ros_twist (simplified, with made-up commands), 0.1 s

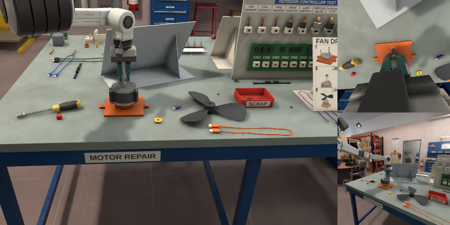R 865 -17 986, 0 0 -100, 29 -96 0, 19. Base. Camera -211 -298 1479, 86 8 -51, 11 -99 4

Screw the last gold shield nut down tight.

twist: {linear: {x: -0.003, y: 0.001, z: 0.000}, angular: {x: 0.00, y: 0.00, z: 1.97}}
gripper: {position: 0.019}
cmd_vel: {linear: {x: 0.000, y: 0.000}, angular: {z: 0.00}}
